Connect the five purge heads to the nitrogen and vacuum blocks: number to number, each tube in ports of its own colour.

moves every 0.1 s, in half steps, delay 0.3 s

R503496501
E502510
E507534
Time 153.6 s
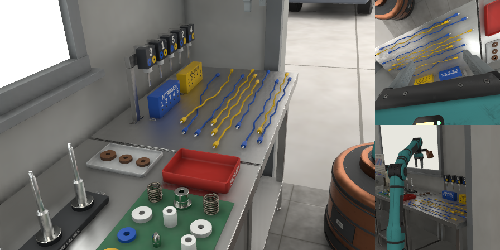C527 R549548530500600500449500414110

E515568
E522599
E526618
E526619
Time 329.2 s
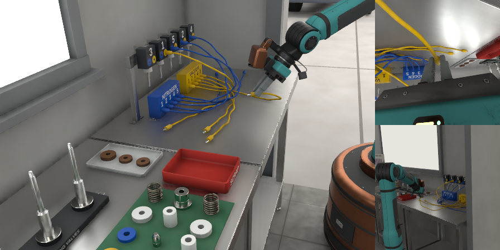C527 R552618535436576493509499400013

R500436628502530500500
R493434628502524500500
R486432626502522500500
R481434624500520500500
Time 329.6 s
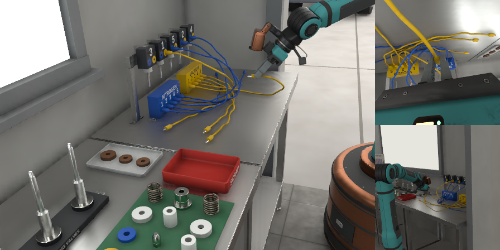C527 R555608556436577508486499401013

R474436623500520500500
R463440621502518500500
R446448617502516499500
R430458610502512499500
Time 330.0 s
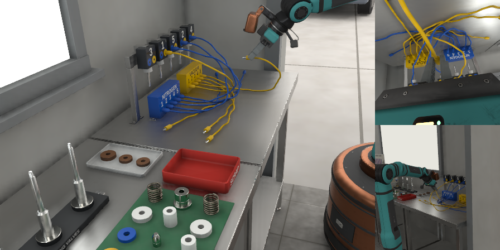C527 R552597578438577516474499403013

R416470601500510500500
R403480590
R393490579501504502500
R386496570
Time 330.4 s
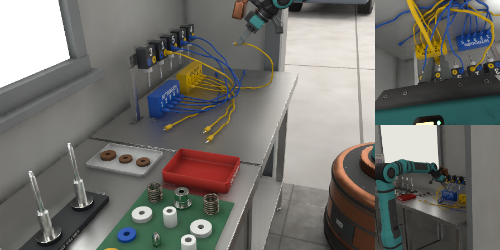C527 R543589597440577522465500406013

R385502562
R387506557
R399510549
R413512541
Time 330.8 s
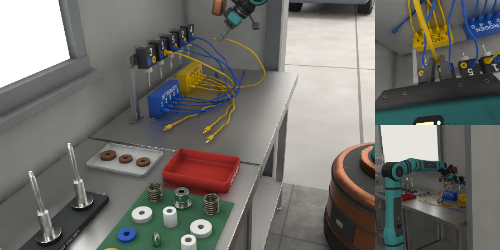C527 R526588609440577523463500407013

R436508528
R456504520
R478498511
hold
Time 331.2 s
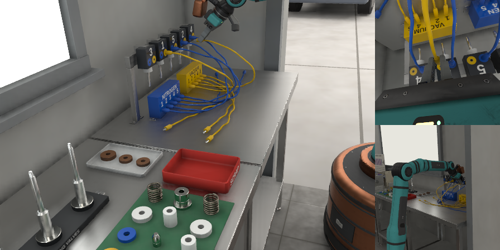C527 R506590619440577523463500407013

hold
hold
R503498501
hold
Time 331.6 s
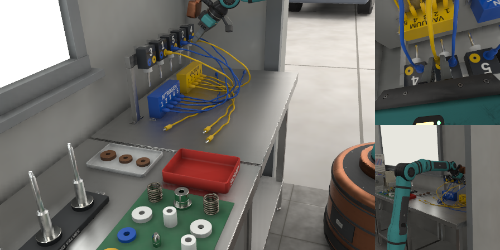C527 R502590621440576524463500407013

R497498503501500502500
R491500506502500506500
R488500507503500507500
R486500508
R484496508
R482496509
R480496510501500502500
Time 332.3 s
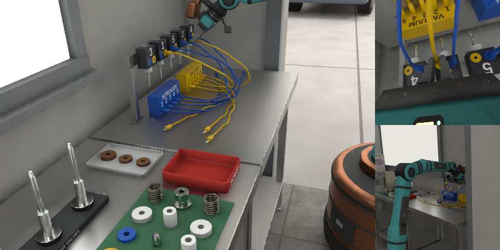C527 R500591621438575524463500407013

R477498511502500506500
R471498514504500509500
R467498515
R467498515
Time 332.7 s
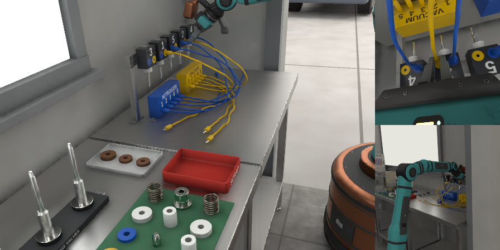C527 R497591623438574525463500407013

hold
R486498508502500506500
R497498503501500502500
R504498500500500500500
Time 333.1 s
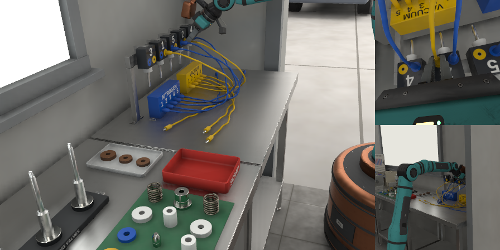C527 R495591623437574525463500407013

R506498500
R508498499
hold
hold
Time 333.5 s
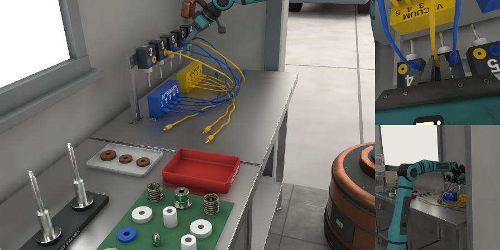C527 R495591623438574525463500407013

R504494500500500500500
hold
hold
hold
R504496500
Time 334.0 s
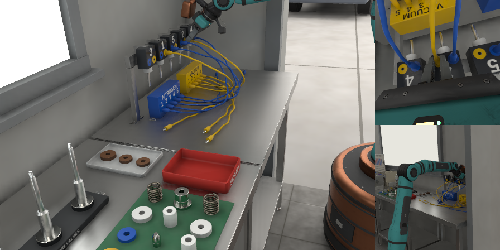C527 R495591623437574525463500407013

hold
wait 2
R504496500500500500511
hold
hold
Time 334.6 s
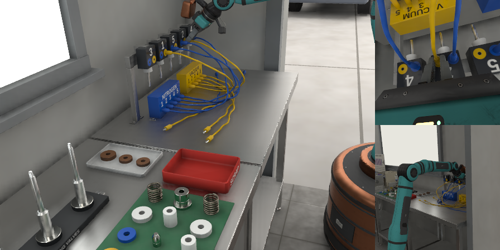C527 R495591623437574525463500407013

R511486496
R524474490500500500507
R537456468500494500500
R542446443500488500500
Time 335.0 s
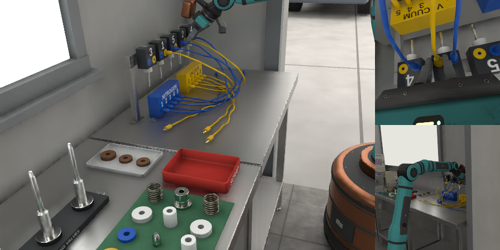C527 R495591623437574525463500407024

R535454409500476500500
R524470385499468498500
R513488367499462498500
R510494362499460498500
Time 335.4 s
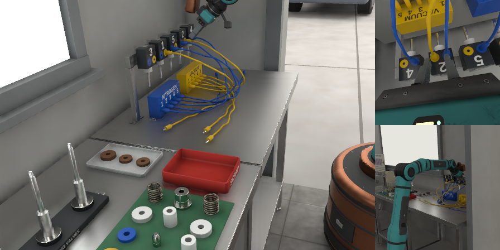C527 R500585619437574523466500406031

R509496359500460498500
R511496361498458498500
R511498360498458498500
R512502362498458500500
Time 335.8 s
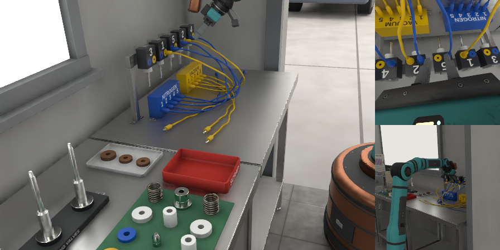C527 R503582598434575510485500401031

R512504360498458500500
R511506360498460500500
R511506360498460498500
R512506359500458498500
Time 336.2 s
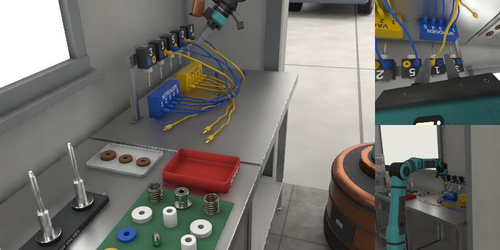C527 R504582571435575492512500401031

R514506361500458500500
R514506361500458500500
R514506361498458499500
R514506362498458499500
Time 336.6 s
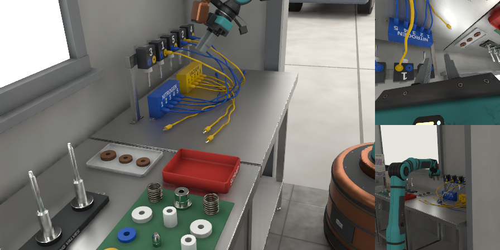C527 R506584547439576477535500407031

R515514364498458499500
R515526367498458499500
R516550380500456497500
R515576398498456499500
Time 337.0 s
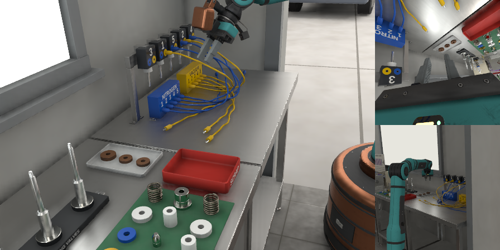C527 R508585523447576463557500418031

R514600428500460500500
R512618457500466500500
R512624483500474500500
R510626500499478498500
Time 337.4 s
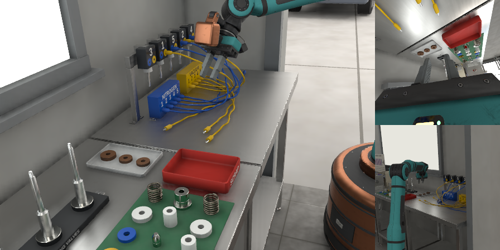C527 R510592505457577453574500432031

R511614509499484498500
R511598517500490500500
R510574517500494500500
R509548516
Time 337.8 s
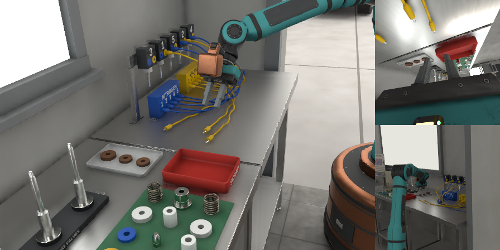C527 R512616500467577445585500448031

R506524510
hold
R504500503
hold
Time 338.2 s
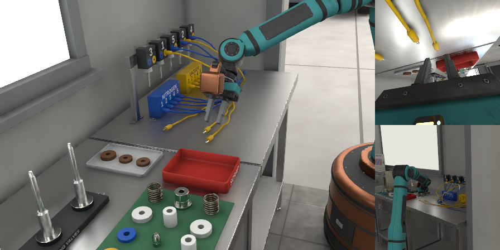C527 R513629502469577444587500451031

hold
R496510489500500500496
R491526480500502500500
R488544475
R491552480
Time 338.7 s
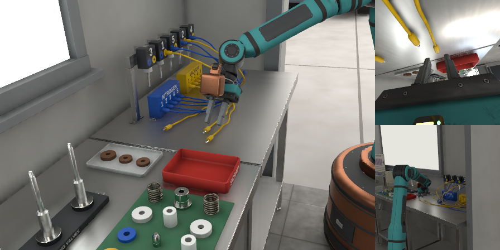C527 R513630503469577444587500451031

R496544489
R497530495
R502512499
hold
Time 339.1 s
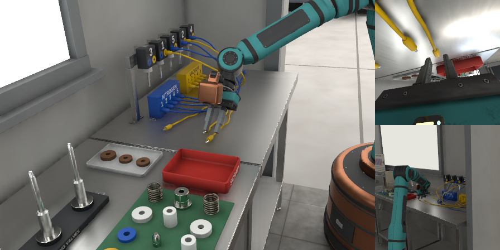C527 R511636499469577444587500450027

hold
hold
R503498501500500500473
hold
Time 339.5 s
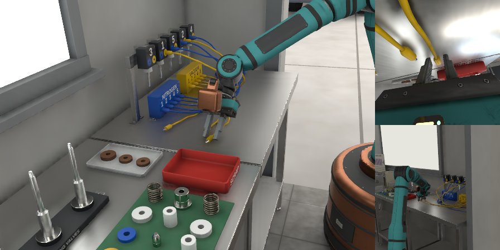C527 R511640498468577444587500450027

hold
R502498499
hold
hold
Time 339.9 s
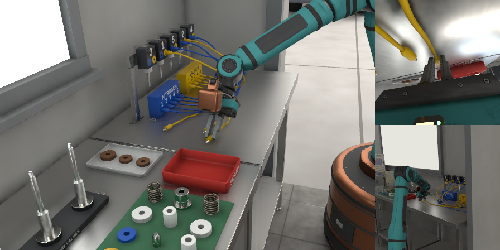C527 R511640498468577444587500450013

hold
R503480501
R503458501
R501422502500504500500
R502394503500508500500
R503374505499514503500
R501366506499518503500
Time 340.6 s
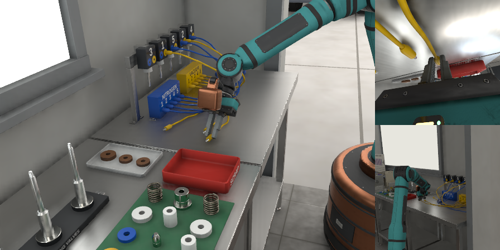C527 R511638498469577444587500450013

R501362509498522501500
R498362516500524500500
R495368528500530500500
R492378539500538500500
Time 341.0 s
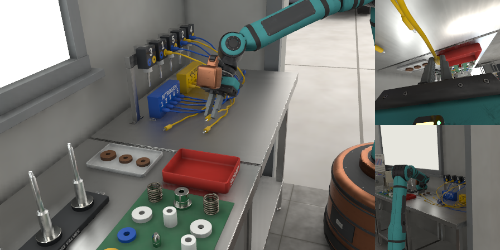C527 R511620499464577447583500444013

R489402552500544500500
R486426558501546501500
R484452564501546501500
R483470566502548501500
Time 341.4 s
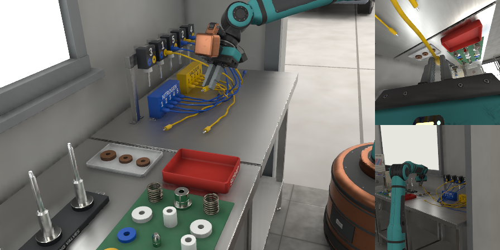C527 R510597503456577453572499431013

R484480569500548500500
R486484571499548502500
R487486572501548503500
R485488572502548501500
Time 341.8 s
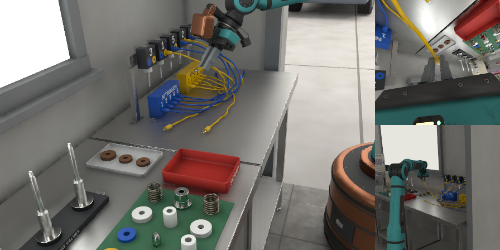C527 R507587513445577467551500414013

R484488573502548501500
R482490572502546500500
R479492571500546500500
R472496569500548500500
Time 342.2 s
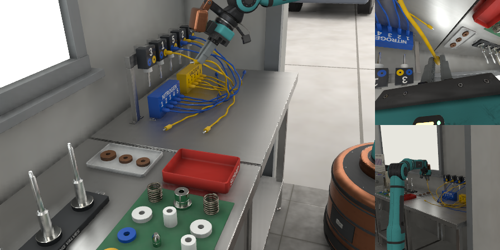C527 R504585525438576484525499403013

R461502568500548500500
R450508565502548500500
R432520561502546500500
R418526557502542500500
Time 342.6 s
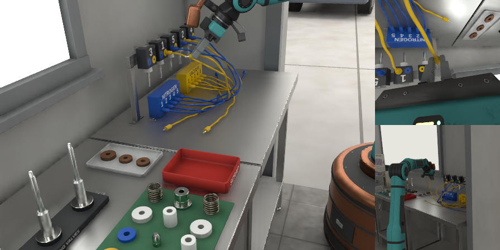C527 R500584538436577501497499400013

R413528550502530500500
R421524542501518502500
R438514529
R458504519501502502500
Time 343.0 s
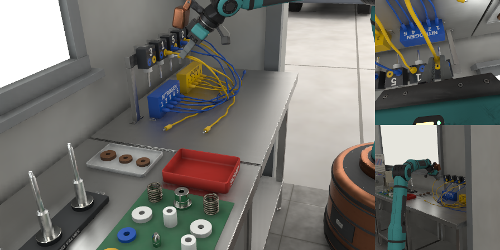C527 R489587548439577519470500405013

R478498509
hold
R501496502
hold
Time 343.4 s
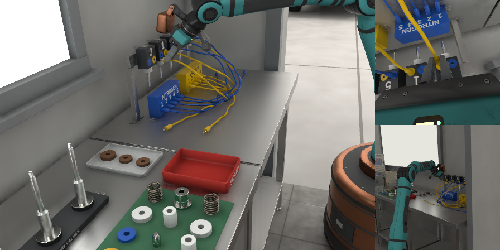C527 R477591554440577524463500407013

hold
R497498503501500504500
R491498506503500507500
R486498508
R484498509
